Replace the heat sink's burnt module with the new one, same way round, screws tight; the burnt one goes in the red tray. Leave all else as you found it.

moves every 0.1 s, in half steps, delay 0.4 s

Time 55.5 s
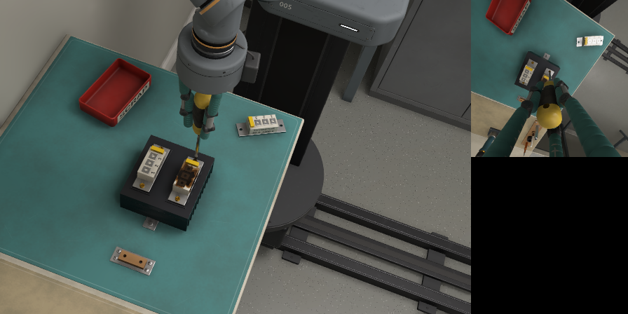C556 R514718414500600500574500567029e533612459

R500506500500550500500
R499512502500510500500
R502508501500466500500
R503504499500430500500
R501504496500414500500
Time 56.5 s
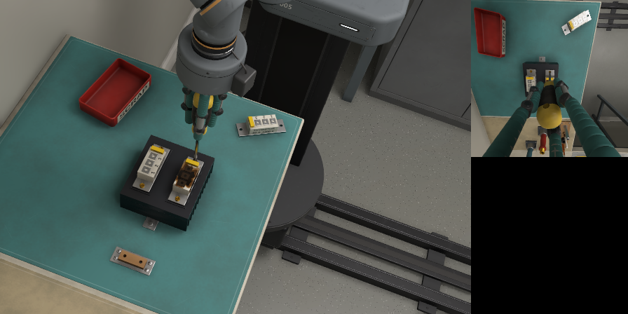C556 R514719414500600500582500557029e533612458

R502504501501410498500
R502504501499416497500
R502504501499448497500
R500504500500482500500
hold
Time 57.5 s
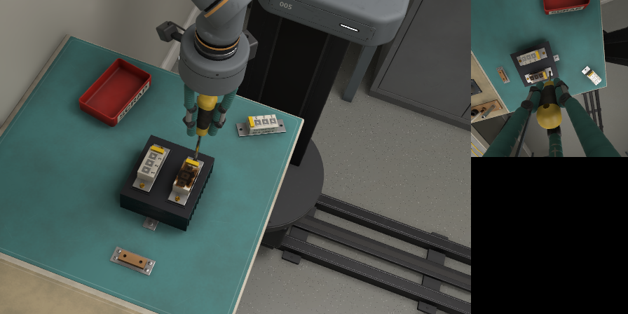C556 R515719414499600500489500599029e531613460

R498492499500544500500
R496496499500584500500
R498498499500602500500
R498500499500606500500
R497500501501604503500
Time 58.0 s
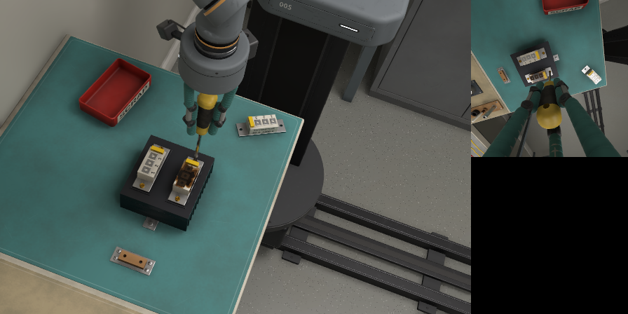C556 R515718414500600500504500600029e531612461

R497500503501604503500
R497500501500604500500
R497498501500604500500
R499498504499604502500
R500500504499606502500
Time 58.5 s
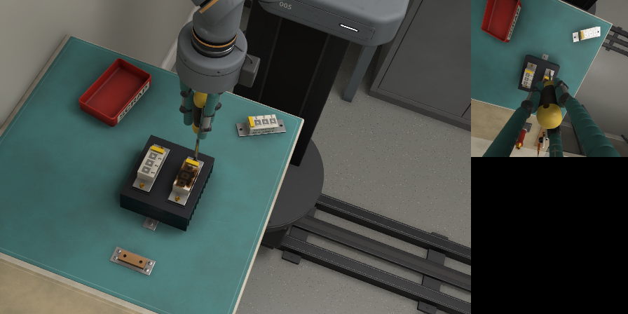C556 R514718414500600500585500552029e533612459

R501500503502604501500
R501500503502604501500
R501500503499606502500
R503500503499606502500
R503498503500604500500
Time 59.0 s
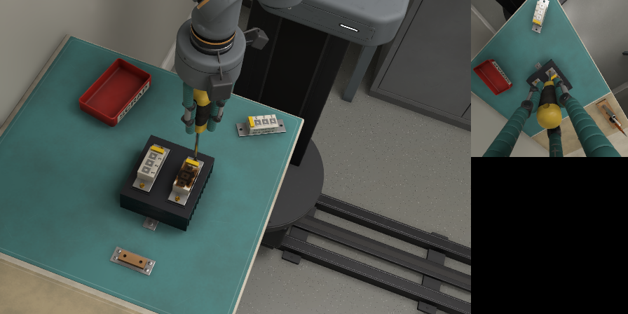C556 R514718415500600500590500456029e536612458

R503500503502604501500
R502500501501606503500
R504500500501606503500
R504498500499604502500
R502498501499604502500
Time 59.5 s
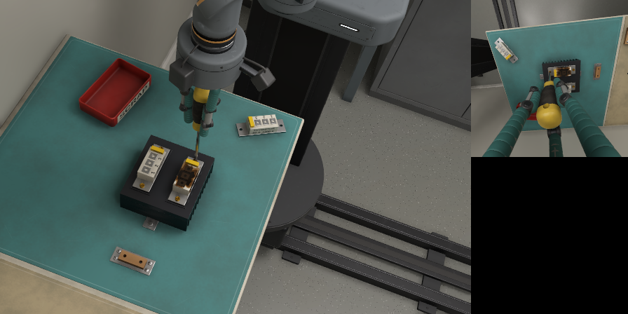C556 R514718416500600500512500401029e540611457

R503500499500606500500
R503500497502604501500
R503500497502604501500
R503502499501598503500
R500506500499560502500
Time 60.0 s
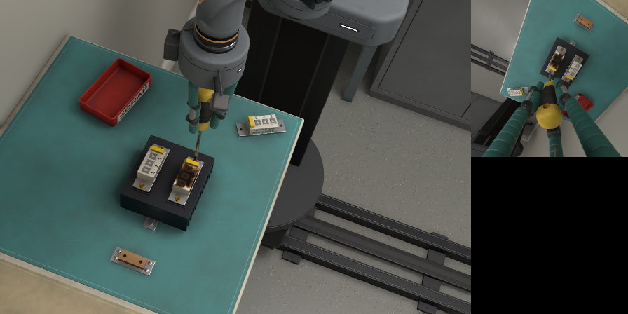C556 R515718416500600500422500437029e545612455

R500510500500512500500
R499508502500458500500
R499504502501416498500
R499504502501398498500
R497504501501394498500
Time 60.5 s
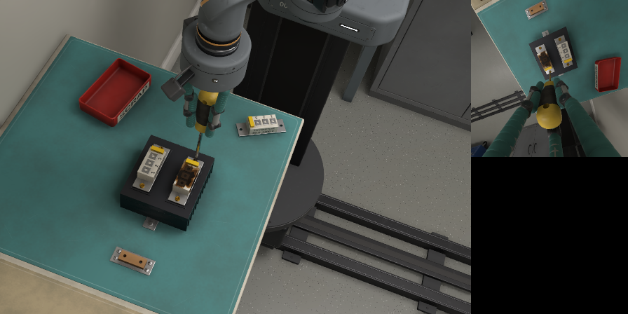C556 R515719415499600500400499497029e547612452

R497504501501392498500
R497504501501392498500
R497504501499392497500
R496504500499392497500
R496504499501394498500
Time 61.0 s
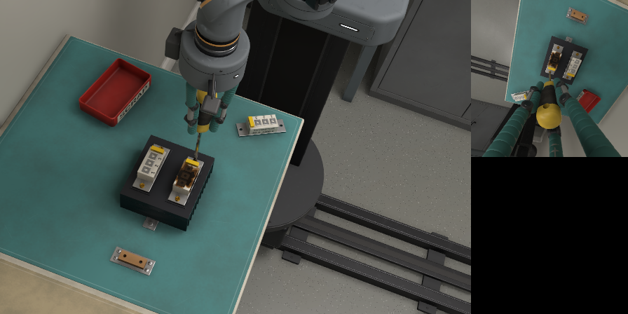C556 R515719416499600500440500420029e544612454

R499504497500394500500
R499504497500392500500
R499504497501392498500
R497504497501392498500
R499504497499394497500
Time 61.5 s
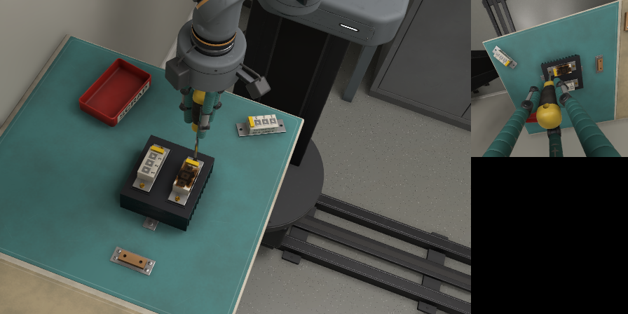C556 R514719415500600500535500406029e540612456

R499504497499394497500
R501504496500392500500
R501504496500392500500
R501504496501392498500
R501504496501392498500
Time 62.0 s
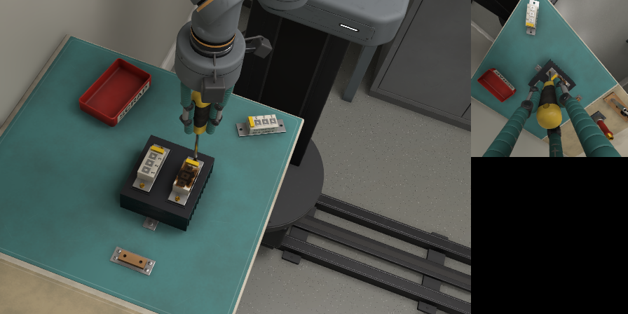C556 R514719415500600500598500479029e536612457

R503504499499394497500
R503504499498394499500
R504504500500392500500
R503504499501392498500
R502504501501400498500
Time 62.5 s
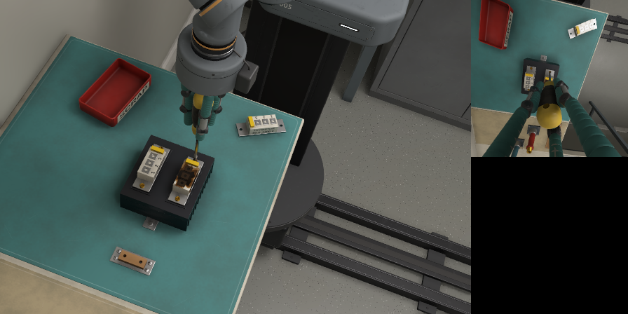C556 R514719414500600500570500572029e533612458

R502504501498436499500
hold
R501504498500496500500
hold
R500502500
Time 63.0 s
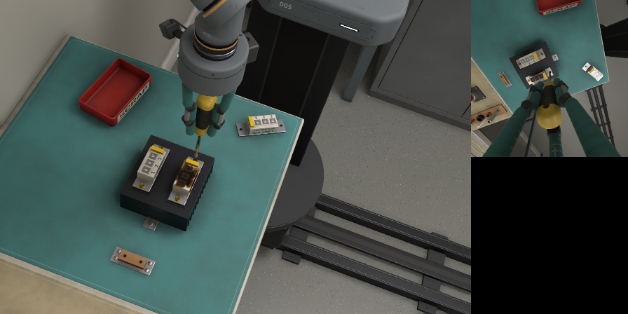C556 R515719414500600500491500600029e531613460

R500498500
R500492500500506500500
R498490499500544500500
R498496499500584500500
R497500501500602500500
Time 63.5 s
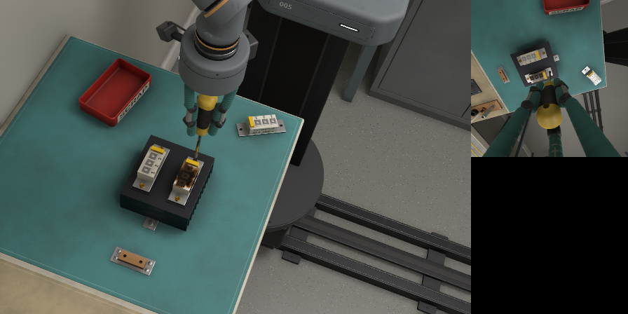C556 R515719414500600500489500599029e531613460

R497500501499604502500
R497500501499604502500
R497500501500604500500
R497498501500606500500
R497498501502606501500
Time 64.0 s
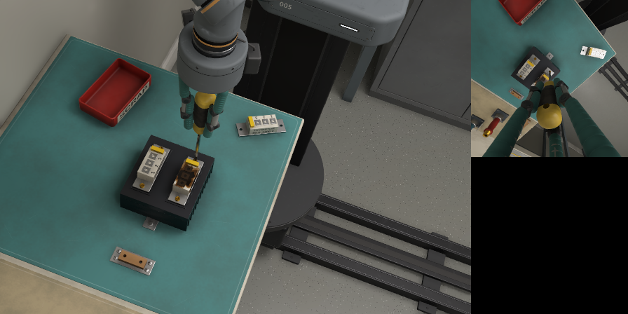C556 R515718414500600500558500581029e533612460

R499500502501604503500
R501500503499604502500
R500500504499604502500
R500500504500604500500
R501500503500604500500
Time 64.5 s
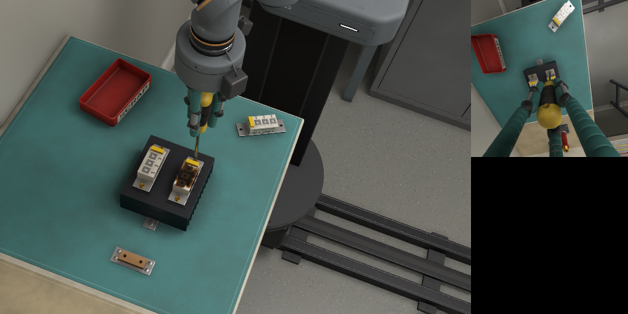C556 R514718414500600500600500495029e536612458

R501500503502606501500
R503498503501606503500
R504498501501604503500
R504500501499606502500
R502500501499606502500
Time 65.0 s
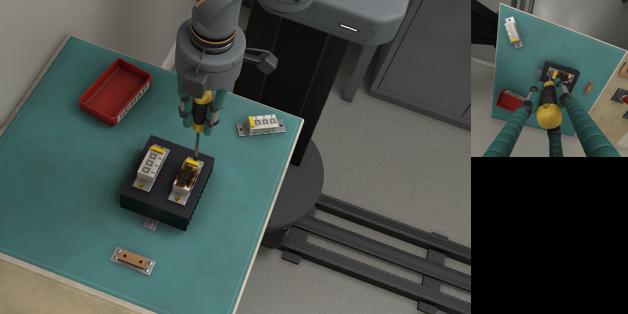C556 R514718415500600500549500413029e539611457

R502500501500604500500
R503500499502604501500
R503500499501604503500
R504500500501604503500
R503498499499606502500
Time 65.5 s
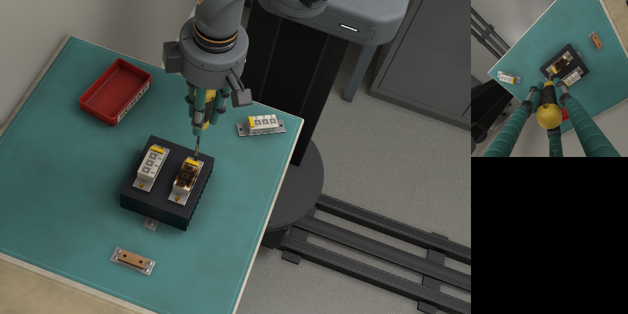C556 R515718416500600500453500412029e544611455

R501500498500598500500
R501506498500560500500
R501512498502514501500
R499508502500458500500
R500504504501416498500
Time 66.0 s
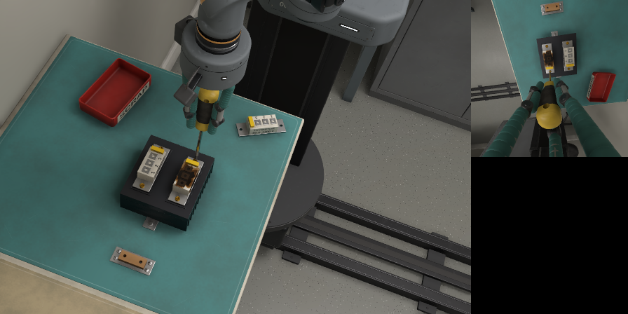C556 R515718415500600500400500490029e547612453

R499504504501398498500
R497504501501394498500
R497504501501392498500
R497504501501392498500
R497504501501392498500
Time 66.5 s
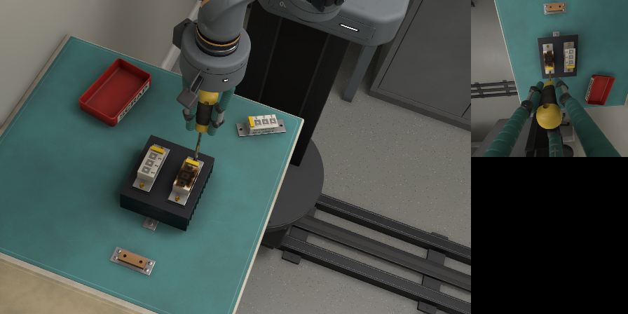C556 R515719415499600500414499450029e546612453

R496504499501394498500
R496504499501394498500
R498504499499392497500
R498504499499392497500
R499504497501394498500e477500508
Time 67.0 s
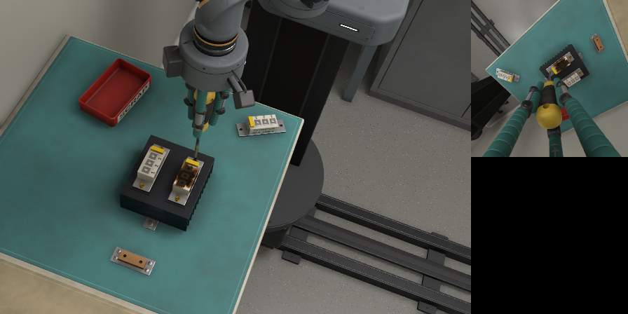C556 R514719416500600500496500400029e542612455

R500504496501394498500
R499504497499392497500
R499504497499392497500
R501504496500394500500
R501504496500394500500
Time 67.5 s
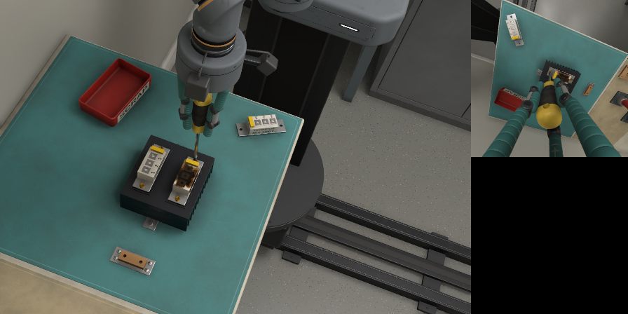C556 R514719415500600501582501443029e537612457

R501504496501392498500
R501504498499392497500
R503504499499392497500
R504504500500394500500
R504504500500392500500
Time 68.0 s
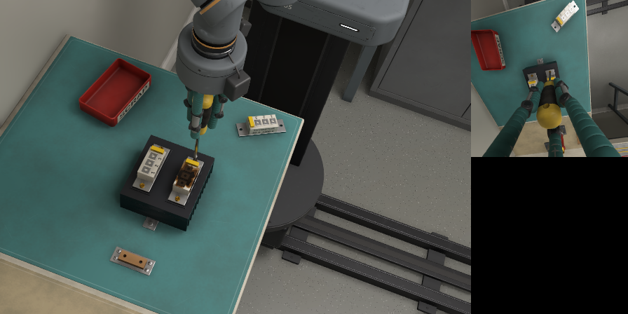C556 R514719414500600501592500539029e534612458

R503504499501392498500
R502504501501400498500
R502504501501438498500
hold
R500504500500496500500
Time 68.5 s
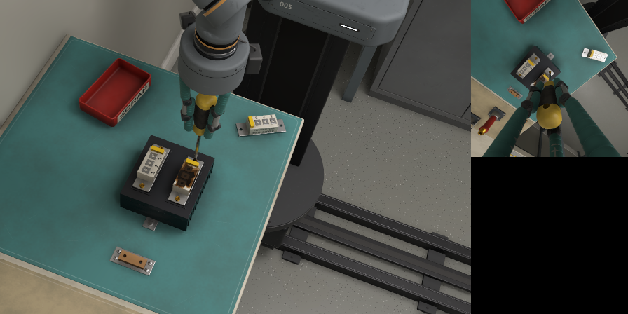C556 R515719414500600500516500599029e531613459

hold
hold
R500498500
R500492500500506500500
R500492500500542500500
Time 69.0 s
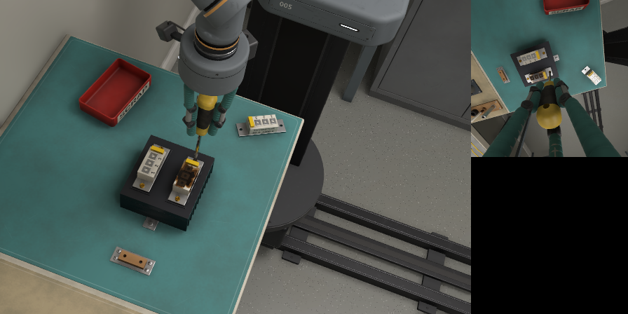C556 R515719414500600500490500599029e531613460

R498496499500584500500
R498498499500602500500
R496500500499604502500
R497500503501604503500
R497500501500604500500
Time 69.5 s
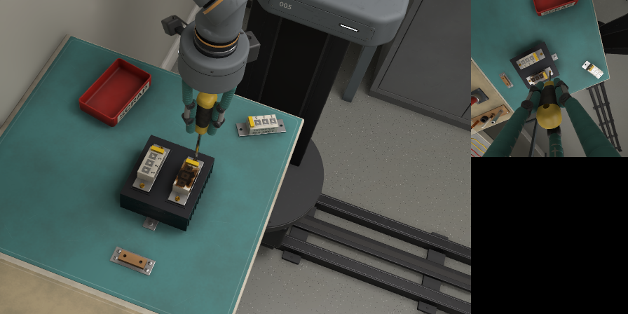C556 R515718414500600500522500598029e531612460

R497500501500606500500
R497500503499606502500
R499498504501604503500
R501498503502604501500
R501500503500604500500
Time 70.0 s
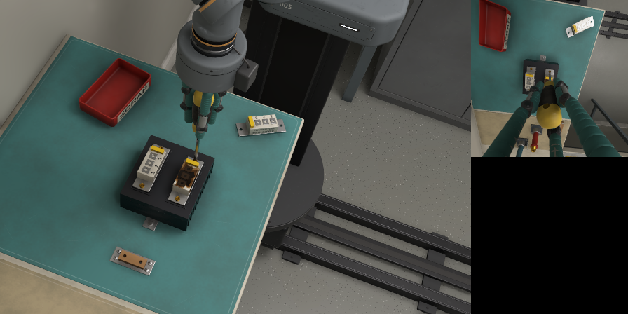C556 R514718414500600500594500534029e534612459

R501500503499606502500
R500500504499606502500
R503500503499604502500
R504500501502604501500
R504498501502604501500
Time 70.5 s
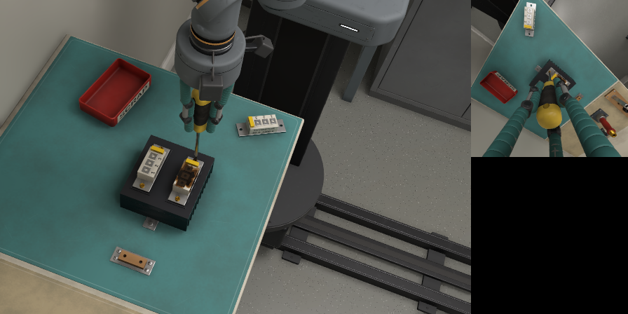C556 R514718415500600500579500439029e537611458

R502498501499606502500
R502500501499606502500
R504500501502604501500
R504500500502604501500
R503500497501604503500
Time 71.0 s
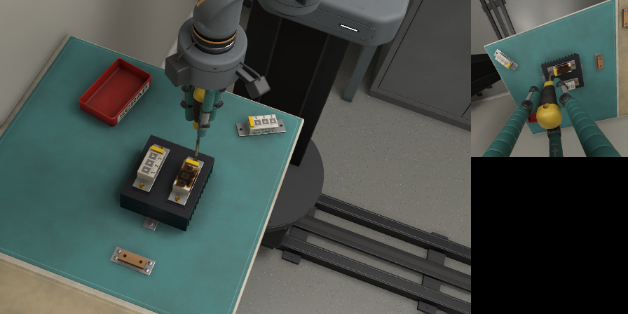C556 R514718416500600500491500400029e542611456

R503500499501604503500
R503500499499604502500
R503500497499598502500
R501506498500560500500
R500510500500514500500
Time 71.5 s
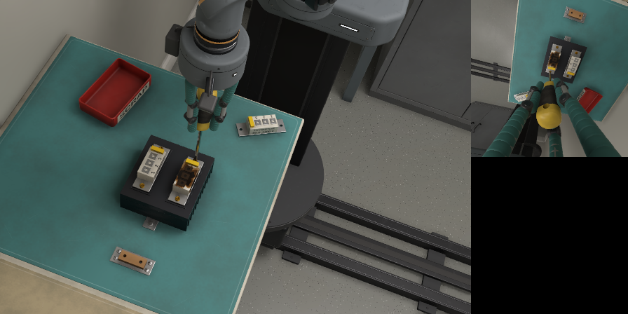C556 R515718415500600500411500454029e546612454

R499508502500460500500
R501504503501414498500
R499504502501396498500
R497504501501394498500
R497504501501392498500
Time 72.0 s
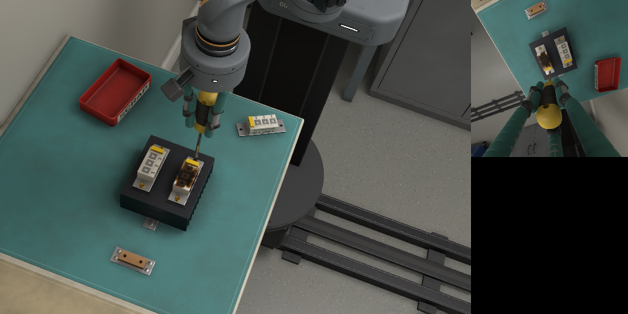C556 R515719415499600500401499486029e547612453

R497504501501392498500
R497504501501392498500
R496504500501394498500
R496504499501394498500
R496504499501392498500
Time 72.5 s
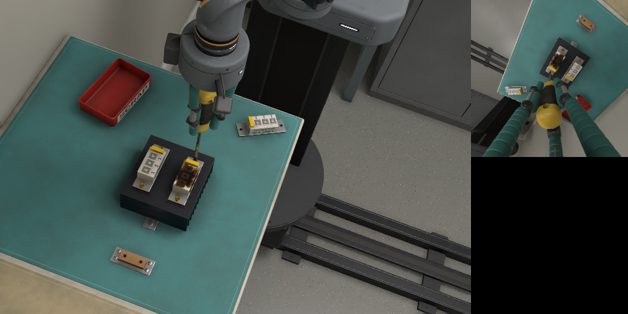C556 R515719416499600500458500409029e543612454

R498504499499392497500
R499504497499392497500
R499504497500392500500
R500504496500392500500
R500504496501392498500
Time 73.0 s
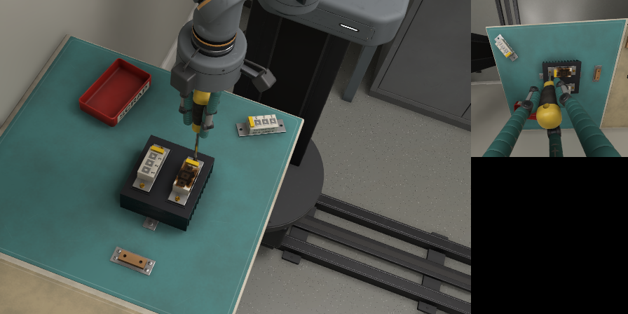C556 R514719415500600500553500415029e539612456

R500504496501394498500
R501504498499394497500
R503504499499392497500
R503504497498392499500
R503504497500394500500
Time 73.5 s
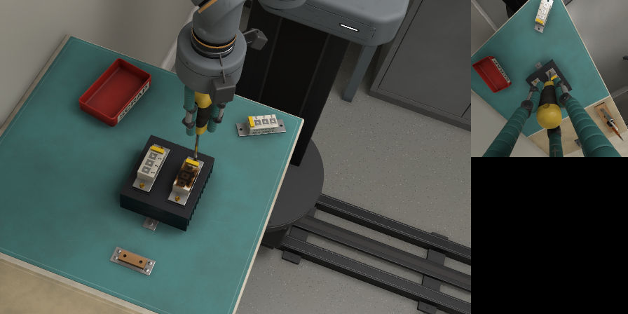C556 R514719414500600501600500500029e536612457

R503504499501392498500
R503504499501392498500
R504504501499394497500
R504504501499400497500
R502504501500436500500
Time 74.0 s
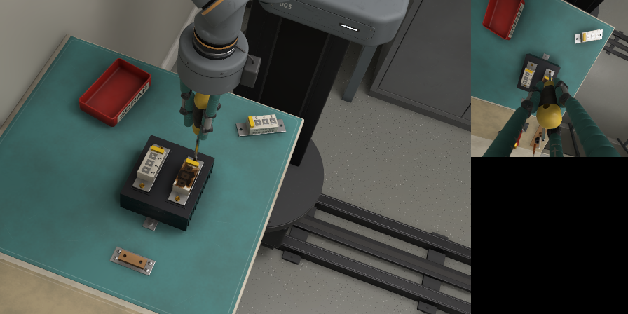C556 R515719414499600501554500584029e533612459

hold
hold
hold
R500498500
R500492500500506500500
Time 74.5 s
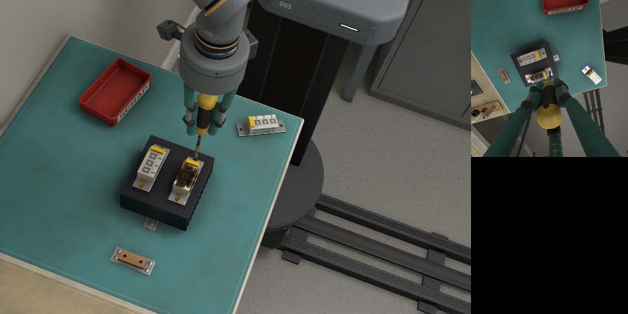C556 R515719414499600500490500599029e531613460

R498492499500542500500
R498496499500584500500
R498498499500602500500
R497500501500604500500
R497500501500604500500
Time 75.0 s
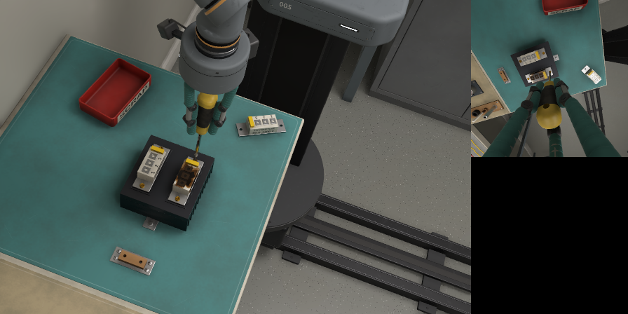C556 R515718414499600500503500600029e532612460

R497500503499606502500
R497500503501606503500
R497500501501604503500
R499500502500604500500
R499498502499604502500
